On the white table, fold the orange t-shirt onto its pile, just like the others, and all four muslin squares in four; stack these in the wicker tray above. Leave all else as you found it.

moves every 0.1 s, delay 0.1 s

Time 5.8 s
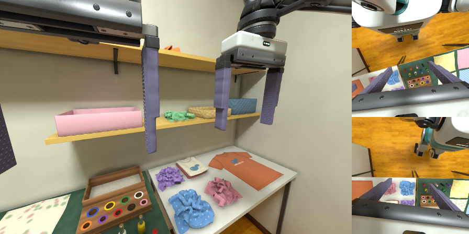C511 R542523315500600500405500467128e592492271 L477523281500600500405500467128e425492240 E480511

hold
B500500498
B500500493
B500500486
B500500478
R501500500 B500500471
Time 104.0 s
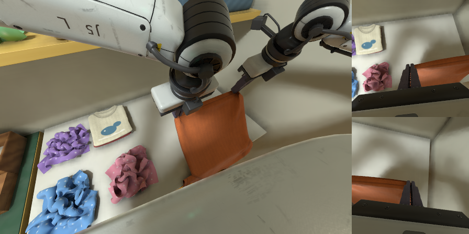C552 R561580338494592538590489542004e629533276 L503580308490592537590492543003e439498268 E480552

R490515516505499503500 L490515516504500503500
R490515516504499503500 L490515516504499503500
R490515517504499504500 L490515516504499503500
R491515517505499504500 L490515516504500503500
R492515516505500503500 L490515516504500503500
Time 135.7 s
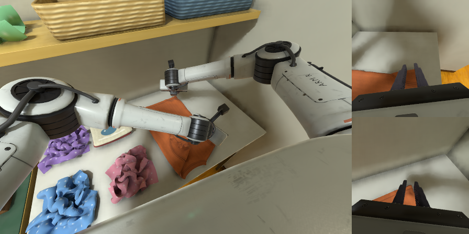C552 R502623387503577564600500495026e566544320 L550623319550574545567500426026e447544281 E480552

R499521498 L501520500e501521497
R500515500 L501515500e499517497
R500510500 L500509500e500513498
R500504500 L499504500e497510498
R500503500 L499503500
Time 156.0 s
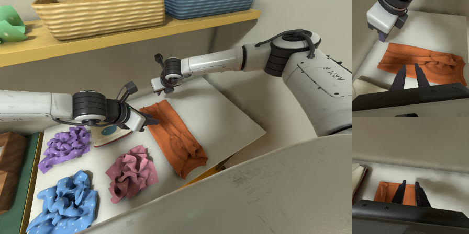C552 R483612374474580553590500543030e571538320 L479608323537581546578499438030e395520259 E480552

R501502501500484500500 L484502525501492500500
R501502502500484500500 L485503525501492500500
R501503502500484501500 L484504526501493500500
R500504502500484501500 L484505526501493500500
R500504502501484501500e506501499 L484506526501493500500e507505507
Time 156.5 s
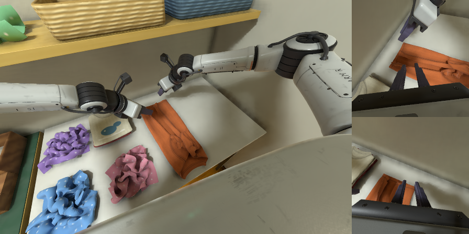C552 R484613375459580543573500569030e579539318 L470610338530580552586500449030e396523261 E480552

R500504502501484500500 L484508526501493500500
R499504503501484500500 L484508527501493500500
R498506503500484501500 L485509527501493499500
R499507502500484501500 L485510527501493499500
R499507501501485500500 L485510526501493500500e510509509
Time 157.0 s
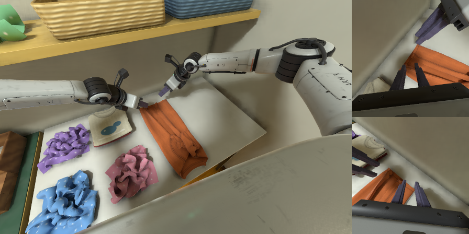C552 R483615376447579529549500587030e581542318 L461614352524579556592500461030e400527265 E480552

R498506501501488500500 L488508521501494500500
R498504501501491501500 L491506514501496500500
R499502500500495501500 L495503507
hold
hold
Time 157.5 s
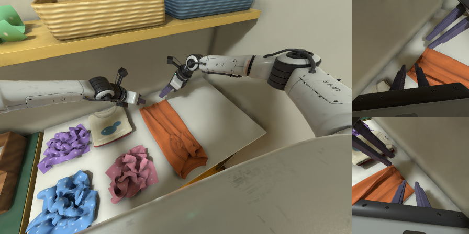C552 R483618377441578518530500595030e579548317 L456618362519579559595500469030e404532268 E480552

R500501500
hold
hold
R501507499 L501507500
R502514498 L501514499
R502520498 L501520498
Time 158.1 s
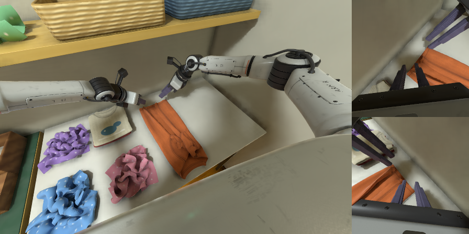C552 R483619377441579519530500595030e579548318 L456619362519578559595500469030e404532268 E480552

R502521499 L500521499
R501519499 L500520499
R500515499 L501516500
R500513500 L500512500
R500511500 L500510500e504504503
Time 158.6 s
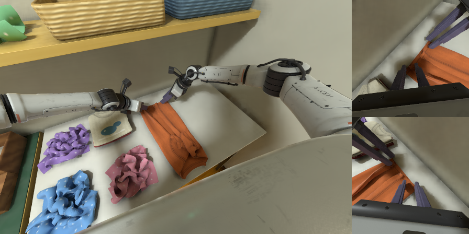C552 R484629376441578519530500595030e578554317 L456629362519579559595500469030e405539269 E480552

R500507500 L500507500
R500503500
R500503500500500499500 L499504499
hold
hold
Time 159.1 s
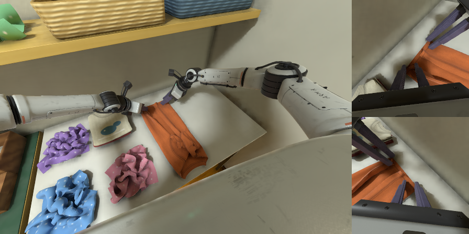C552 R483632376441578519530500595030e577555317 L456631362519578559595500469030e406540270 E480552

R500503500500500500492 L500504499499500501492
hold
hold
R501503500500500499500
hold
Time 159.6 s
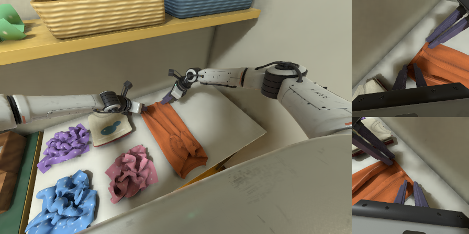C552 R483632376441578519530500595022e577555317 L456631362519578559595500469022e406540270 E480552

L499504500499499500500
R501503500500500499495 L499504500499499500494
hold
R500503500500500499493 L499504499499500501493
L500504499
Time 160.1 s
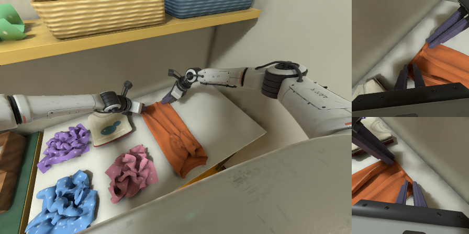C552 R483632376441579519530500595011e577555317 L456631362519578559595500470011e406540270 E480552

R501503500500500500497 L500504499499500500496
R501503499 L500504499
R501503499500500499495 L500504499
R500503499 L501504499
R500503499
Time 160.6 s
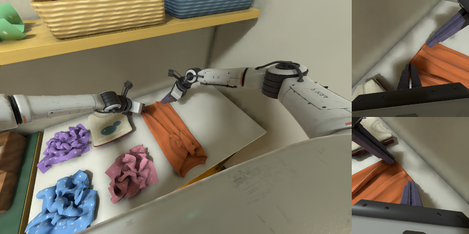C552 R483632375441578519530499595002e578555317 L457631362519578559595500470006e406540270 E480552

R500503499 L501504499
R500503499
L501504499
L501504499499500501495
hold
hold
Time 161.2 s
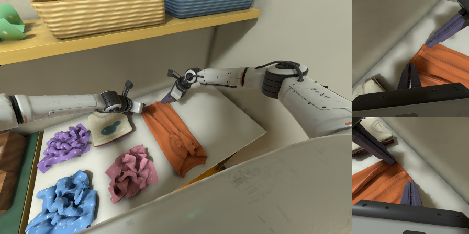C552 R483632375441579519530499595002e577555317 L457631362518579559595500470006e406540270 E480552

hold
hold
hold
R502497497 L501498497
R503490495 L502491495
R504482493 L503483493500500500500
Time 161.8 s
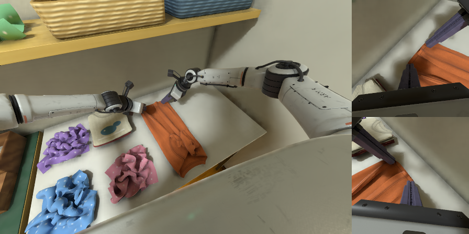C552 R483631375441579519530499595002e578554317 L457631362518579559595500470002e406539270 E480552

R506478490e513482499 L505478490
R506477488 L506476488
R506478488 L507478488
R507480487499500500500 L507480488
R507480486 L508481486
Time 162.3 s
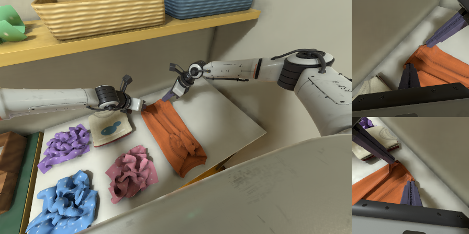C552 R486620369442579519530499595002e585546316 L460620356518579559595500470002e402533267 E480552

R508482485 L508482485e496486495
R509483484 L509482484e497485495
R510483483 L510483483e496486494
R510484481 L511484482e497488495
R510485481 L511485481e497489495
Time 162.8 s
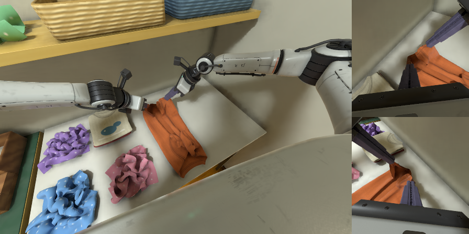C552 R491610360441579519530499595002e595540312 L465610347518579559595500470002e400525264 E480552

R511486481 L511486481e497490495
R511487480 L511487481e499490496
R511487480 L511488481499500499500e499490496
R511488480498500499500 L512488480498500499500
R511488480 L512488479498500499500
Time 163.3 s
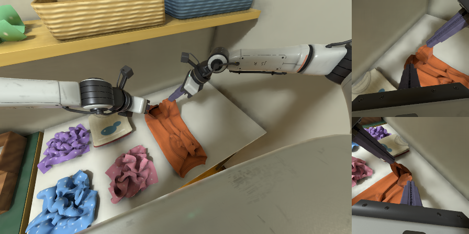C552 R497602349441579519530500595002e604536307 L471602336519579559595500470002e399519261 E480552

R512489479498500499500 L512488479498500499500
R512489478497500499500 L512489478498500499500
R512490478497499499500 L513490478498500499500e503489498
R512492478498499499500 L513493478497501499500
R512495478497500498500 L513496478497501499500
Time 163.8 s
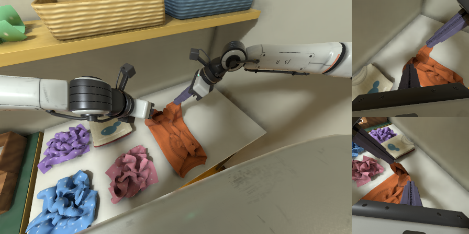C552 R503596339443580516531503595002e612535300 L477596325520580556595497470002e399514260 E480552

R512499478496500498500 L512499478497500498500
R513503477495500498500 L512503478495500498500
R513507477494500497500 L513507478494500497500e504500503
R513511477494499496500 L514510477494500496500e505503504
R513513478494499496500 L513513477494500496500e504507505
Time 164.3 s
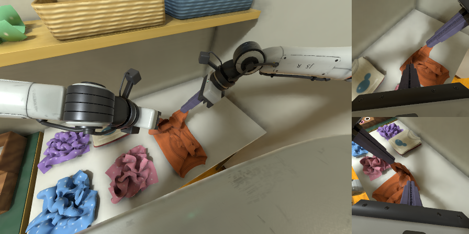C552 R510596325446584510531509595002e618535294 L484596312523584550595491470002e400513260 E480552

R512515478493500497500 L512515478493500497500e503508506
R511515479493500497500 L512515480493500497500e503509506
R511516481495500497500 L512516481495501497500e505511507
R510516483 L510516482e506511508
R509518483498500499500 L509518483499500499500e507513509
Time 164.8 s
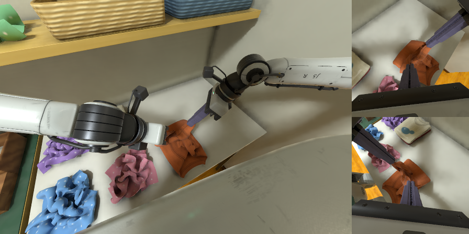C552 R517604313451587500531517593002e621537290 L491604300528587540594482472002e402517264 E480552

R509519485 L509519485498500499500
R507516489 L506516489
R504511492499500499500 L503511493
R502506496 L502505496
L501502499
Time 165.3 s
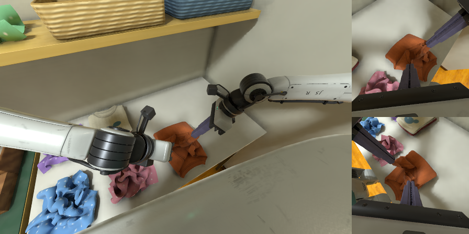C552 R520612306452588498531519593002e624539287 L495612293529588538594481472002e405524268 E480552

hold
hold
R502501498 L500502497
R505504496 L501504493
R508507493 L502507489
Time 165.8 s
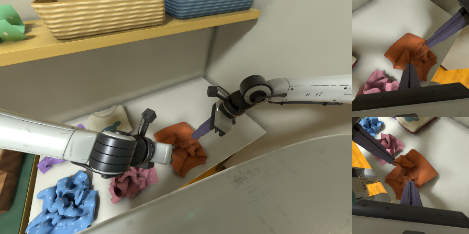C552 R521614305453588498532519593002e624540286 L495613291529588538594481472002e406525268 E480552

R510509491 L503509487
R510511490 L503510487e506507505
R509511490 L503511487
R508511491 L504512488
R507512491 L503512490
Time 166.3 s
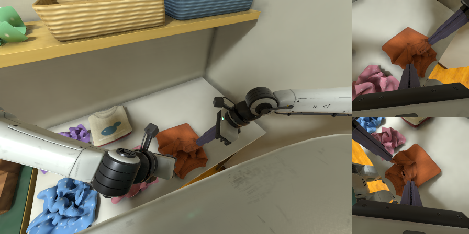C552 R526620300452588498532519593002e628541280 L497619285529588538594481472002e408530270 E480552

R506513491 L504513490
R506513492 L504513490
R504511494 L503510493
R502507496 L502507496
R501504497 L501504498
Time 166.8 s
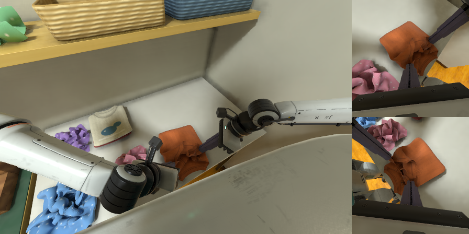C552 R529626296452588498532519593002e629542277 L498625280529588538594481472002e411538272 E480552

hold
L500500500
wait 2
R500499500500500500514 L500500500500499500515
R500499500500500500528 L500499500500499500528
R500499500
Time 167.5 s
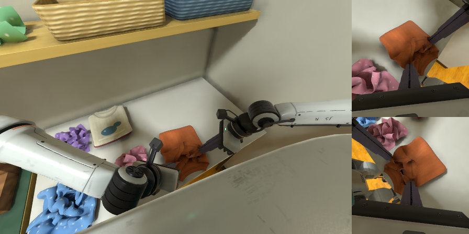C552 R529626295452588498532519593002e630542277 L499626280529588538594481472002e412540273 E480552

R500499500 L500499500
hold
hold
hold
hold
R503488503e500501500 L496488500e495485497
